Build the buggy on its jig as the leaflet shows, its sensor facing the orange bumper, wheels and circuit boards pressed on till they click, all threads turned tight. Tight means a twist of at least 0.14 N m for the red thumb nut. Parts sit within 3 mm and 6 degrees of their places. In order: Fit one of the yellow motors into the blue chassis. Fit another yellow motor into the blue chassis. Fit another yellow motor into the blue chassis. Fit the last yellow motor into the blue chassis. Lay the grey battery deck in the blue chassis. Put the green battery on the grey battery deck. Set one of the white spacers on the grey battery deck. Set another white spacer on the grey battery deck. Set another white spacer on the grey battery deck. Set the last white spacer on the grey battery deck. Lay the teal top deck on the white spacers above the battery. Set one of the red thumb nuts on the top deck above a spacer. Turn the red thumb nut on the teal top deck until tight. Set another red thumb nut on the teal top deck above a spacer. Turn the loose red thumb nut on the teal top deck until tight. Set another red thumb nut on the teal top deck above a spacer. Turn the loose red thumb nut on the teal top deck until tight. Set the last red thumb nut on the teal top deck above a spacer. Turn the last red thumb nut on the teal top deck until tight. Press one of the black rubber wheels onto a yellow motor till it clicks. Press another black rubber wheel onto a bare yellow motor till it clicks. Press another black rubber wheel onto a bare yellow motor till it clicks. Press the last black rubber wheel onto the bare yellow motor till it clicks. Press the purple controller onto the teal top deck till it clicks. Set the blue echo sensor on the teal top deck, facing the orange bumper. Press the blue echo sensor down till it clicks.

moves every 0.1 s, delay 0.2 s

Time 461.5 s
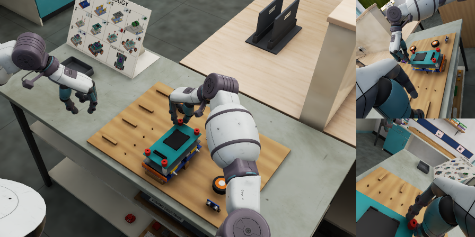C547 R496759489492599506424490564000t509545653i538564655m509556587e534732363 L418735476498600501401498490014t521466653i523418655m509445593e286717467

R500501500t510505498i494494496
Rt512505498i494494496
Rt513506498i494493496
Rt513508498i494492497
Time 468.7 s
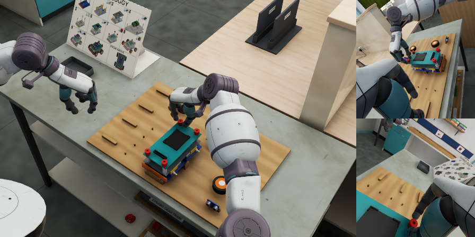C547 R496760489492599506424490564013t523533653i524576655m509556587e534733363 L418735476498600501401498490014t521466653i523418655m509445593e286717467

Rt500501500i500501500
Rt500503500i499503500m500499504
Rt499504500i498504500m500499505
Ri499503500m500499505
Rt499501500i499503500 L502501500499499500500
L505502499499497499500t500501500i500499500
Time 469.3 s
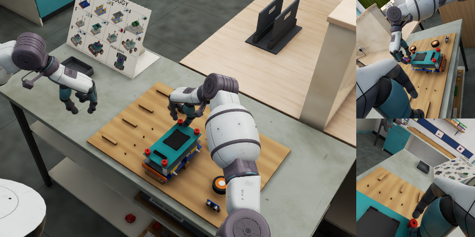C547 R496759489492599506424490564012t522535653i524578655m509555590e534733363 L418735476498600501401498490014t521466653i523418655m509445593e286717467

L511504498497495497500
L517507497496492496500
L523510497494489495500
L528511496493486494500
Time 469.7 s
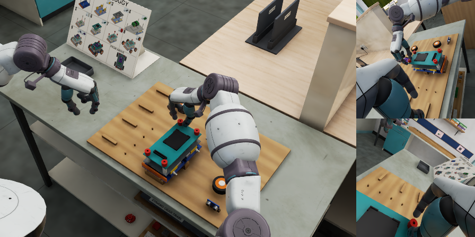C547 R496759489492599506424490564012t521535653i523581655m509555593e534733363 L421736475500600498401500486015t521466653i523417655m509445593e287717467

L530512496492485493500
L530512496492485492500e511500505
L529512495493485492500
L529511495493485493500
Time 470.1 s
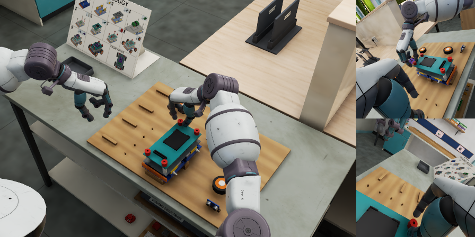C547 R496759489492599506424490564012t521535653i523581655m509555593e534732363 L432740473508599489406504467015t521467653i523417655m509445593e292718470

L530512495492485493500
L530512495492485492500
L530513494493485492500
L529513494493484493500e519501508
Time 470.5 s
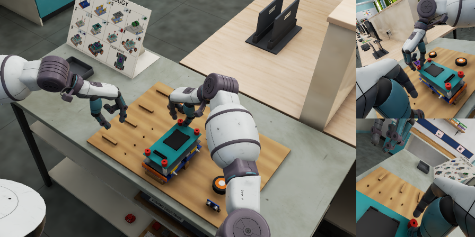C547 R496760489492599506424490564012t521535653i523581655m509555593e534732363 L447745471523595480417508445015t521467653i523417655m509445593e299719474

L530513494493484493500
Rt501500499 L530512495493485493500
L530513494492485493500
L530513494492485492500
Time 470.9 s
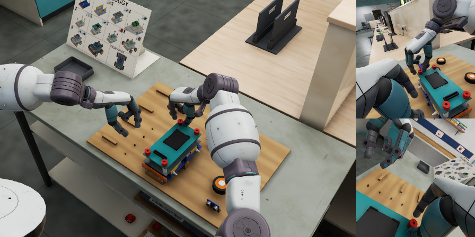C547 R496759489492599506424490564012t521535653i523581655m509555593e534732363 L458750469535591477430509429015t521467653i523417655m509445593e306719477

L530512494493485492500e528508509
Rt500501500 L529512494493485493500e532507508
L528511494493485494500e532508508
Rt500501501 L525511494494487494500e529511507
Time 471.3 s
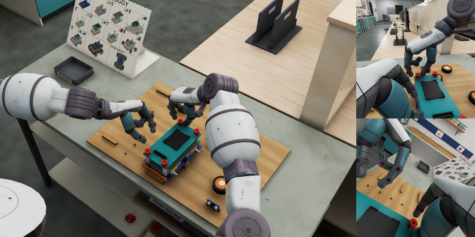C547 R496760489492599506424490564013t522535653i523581655m509555593e534733363 L473755466551582476450505413015t521467653i523417655m509445593e320724481

L519510495496490495500e523509505
L513508498497494497500
L506508499499496499500
L502512499
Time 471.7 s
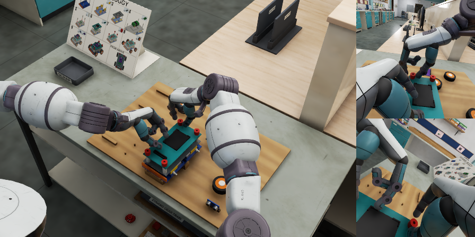C547 R496760489492599506424490564012t522535653i523581655m509555593e534733363 L482759464560577478464501407015t521467653i523417655m509445593e329727483

L500513500500500500500
L500513500
L500514500
Rt500501499 Li498499500
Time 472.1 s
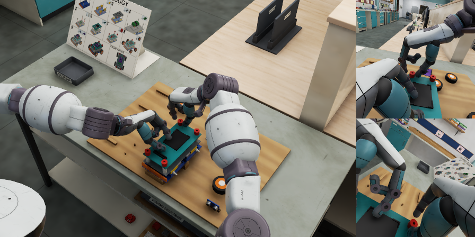C547 R496759489492599506424490564013t521535654i523581655m509555593e534733363 L484761464562575480468501405015t522467653i524418655m509445593e331729484

hold
Li497499500
Lt499499500i498500500
Lt499494499i499505499m500500498
Lt500489498i500510498m500501496
R501502503 Lt500488497i500512497
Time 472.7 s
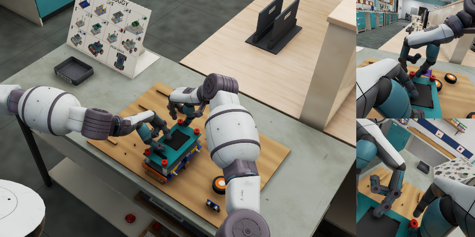C547 R496759489492599506424490564013t521535653i523581655m509555593e534733363 L484762464563575480467502406015t523467653i524418654m509445593e330729484

Li500510498m500500496
Rt500501500 Lt499509502i498496501m500500504
Li497491503
Lt499511503i496489503
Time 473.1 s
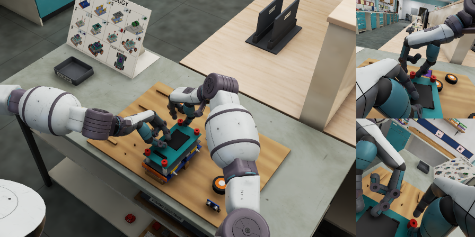C547 R496760489492599506424490564013t521535653i523581655m509555593e534733363 L484762465563575480468502405000t523455650i525425653m509446588e330730484

L501512499t498508501i496489502
Lt498507501i496489502
Li496489502
Lt497505501i495488502
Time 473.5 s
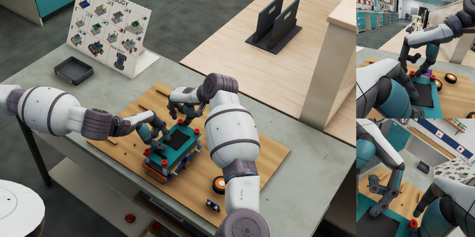C547 R496759489492599506424490564013t521535653i523581655m509555593e534733363 L483762464563575480467502405010t523465653i524422654m509446593e330730484

Rt501502500 Li495487502
Lt497503500
L501513502i496486502
Lt497502500
Rt501501500 Li496485502
Lt496501500i495484502
hold
R501502502500501500500 Lt496500500i495483502
R501502501499505499500 Li495483502
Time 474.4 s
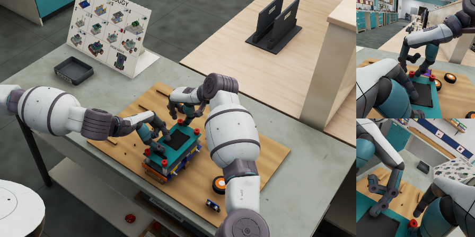C547 R496759489492599506424490564012t521535653i523581655m509555593e534733363 L483761463563575480467502406015t522468653i523420654m509446593e330729484

R501503501498508498500 Li495482502
R501503501498510498500 L502513503
R501503501499509499500 L502513503t497500500i495482502
R502502501500505499500
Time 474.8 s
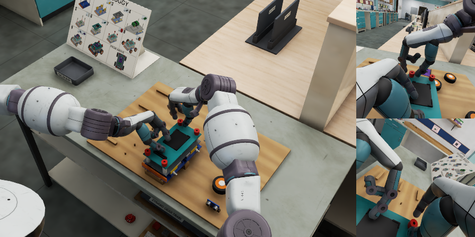C547 R496759489494600505429492570012t521535653i523581655m509555593e534732362 L483761463563575480467502406015t521468653i523419655m509446593e330729484

Li495481501
hold
Rt500502500i501495500
Rt500505500i501493500 Li495483501
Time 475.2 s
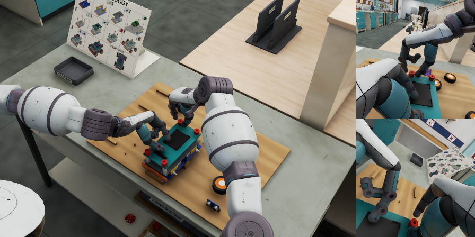C547 R496759488496600505434493575012t522536653i523581655m509555593e536730360 L483761463563575480467502406015t521467653i523417655m509446593e330729484

Ri501493500 Li495484501
Rt499500500i501493500
Rt500503499i501495499 Lt498500499
Rt501518494i503482493m500499498 Li495485501
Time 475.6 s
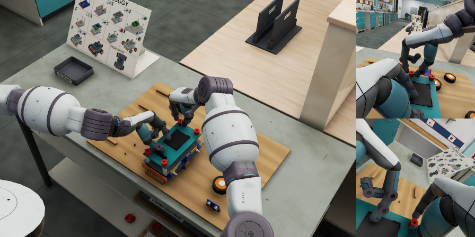C547 R496759488496600505434493575007t522538654i524575656m509555593e536730360 L483761463563575480467502406016t521467653i523415655m509446593e330729484

Rt503533488i505470486m500499496
Rt505539484i507464482 Li495486502
Rt505537485i506465483m500500496
Rt505535486i504467484m500500496
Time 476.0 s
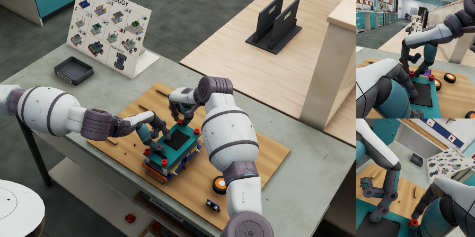C547 R496759488496600505434493575003t521540653i526572655m509554590e536730360 L483761463563575480467502406016t520467653i523416655m509446593e330729484

Rt506537484i506465483m500500496 Lt500500501i496486501
Rm500500496
Rm500500496
Rm500500496 Li496487500
